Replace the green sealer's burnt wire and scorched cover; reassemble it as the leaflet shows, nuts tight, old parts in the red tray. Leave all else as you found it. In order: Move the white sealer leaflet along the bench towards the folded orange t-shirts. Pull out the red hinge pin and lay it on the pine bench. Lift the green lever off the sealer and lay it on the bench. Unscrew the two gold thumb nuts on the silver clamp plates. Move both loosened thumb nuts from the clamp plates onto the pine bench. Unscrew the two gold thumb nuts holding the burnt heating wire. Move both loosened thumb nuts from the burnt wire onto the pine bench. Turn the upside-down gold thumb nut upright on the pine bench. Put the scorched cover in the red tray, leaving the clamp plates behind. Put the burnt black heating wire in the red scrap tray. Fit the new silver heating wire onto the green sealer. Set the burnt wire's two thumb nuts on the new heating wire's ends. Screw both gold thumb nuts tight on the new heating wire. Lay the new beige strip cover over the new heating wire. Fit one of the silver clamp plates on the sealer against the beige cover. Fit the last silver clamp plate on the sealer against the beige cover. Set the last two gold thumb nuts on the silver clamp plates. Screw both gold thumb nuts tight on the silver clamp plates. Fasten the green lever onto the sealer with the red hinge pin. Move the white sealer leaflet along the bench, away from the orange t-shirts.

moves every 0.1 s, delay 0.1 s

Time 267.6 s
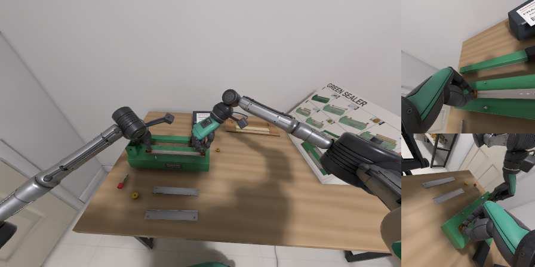C541 R505598341501600500403501475000t515537624i517555625m506543574r490540566l479539559e588557298 L450598344500600501530501405000t516461624i516443626m506456574r490460566l479461560e402572262 E490533

R501504501500555500500 L500505499499555500500
R501504500500552500500 L500505499499552499500i500501500
R501504501500552500500 L499505500499552499500
R501504501500552500500 L499505500499552500500
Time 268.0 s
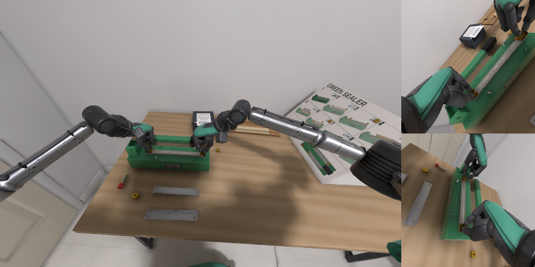C541 R505598341501600500413500550000t515537624i516556626m506543574r490540566l479539559e600555291 L450598344500600500455500411000t515462624i516443626m506456574r490460566l479461560e393568254 E490533

R501505501500554500500 L499505500499554500500t499501500
R501505501500558500500e476511514 L500505500499557500500i500502499
R501505501500561500500e464513519 L499505500499560500500t500501500
R500504501499562499500e453515521 L499505500499562500500
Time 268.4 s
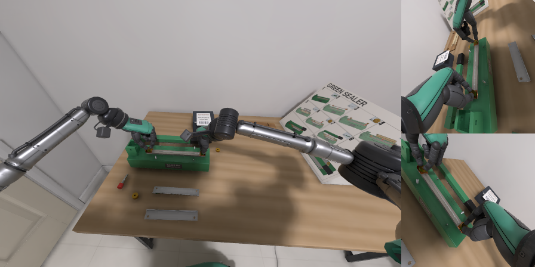C541 R505598341499600501474499597000t515537624i516557626m506543574r490540566l479539559e596558292 L450598344500600501405500469000t514463624i516444625m506456574r490460566l479461560e397565261 E490533

R500504500499547499500e459513515 L499505500499548499500t501500500
R500504499500524499500e478507507 L500504500499524499500i500502500
Lt500499500
hold
